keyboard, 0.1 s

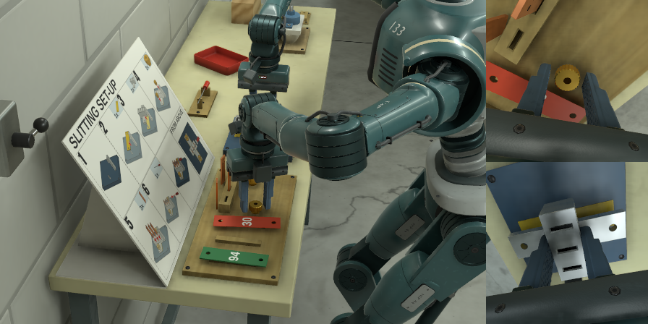R 55 820 1565, -1 100 0, -99 -1 16, 30. L 36 859 1262, -1 100 0, 96 1 27, 37. Base. Camera 891, 1 52 86, 100 -1 0

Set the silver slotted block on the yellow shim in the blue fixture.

R> d1 f2 x8
